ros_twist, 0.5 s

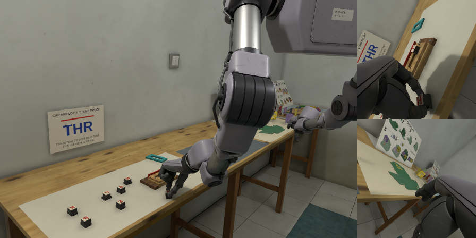R 630 -335 90, 36 -21 -91, 91 -13 39, 96, tips 15 -12 123, 26 105 124, 5 106 125, -16 106 122, -40 102 103. L 137 391 25, -3 37 -93, -93 -36 -11, 6, tips 14 -30 124, 21 -58 126, 5 -44 72, -11 -40 64, -27 -37 58. Base. Camera -667 465 478, 96 -12 -24, -11 -99 5

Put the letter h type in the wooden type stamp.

right_twist: {linear: {x: 0.000, y: 0.000, z: 0.000}, angular: {x: 0.00, y: 0.00, z: 0.00}}
right_gripper: {position: 0.096}
right_thumb: {thumb_x: 0.000, thumb_y: 0.000, thumb_z: 0.000}
right_index: {index_x: 0.000, index_y: 0.000, index_z: 0.000}
right_middle: {middle_x: 0.000, middle_y: 0.000, middle_z: 0.000}
right_ring: {ring_x: 0.000, ring_y: 0.000, ring_z: 0.000}
right_little: {little_x: 0.000, little_y: 0.000, little_z: 0.000}
left_twist: {linear: {x: 0.002, y: 0.000, z: 0.028}, angular: {x: 0.00, y: 0.00, z: 0.00}}
left_gripper: {position: 0.000}
left_thumb: {thumb_x: 0.001, thumb_y: -0.004, thumb_z: -0.002}
left_index: {index_x: 0.000, index_y: 0.003, index_z: -0.001}
left_middle: {middle_x: 0.000, middle_y: 0.000, middle_z: -0.008}
left_ring: {ring_x: 0.000, ring_y: 0.000, ring_z: -0.007}
left_little: {little_x: 0.000, little_y: 0.000, little_z: -0.005}
cmd_vel: {linear: {x: 0.000, y: 0.000}, angular: {z: 0.000}}
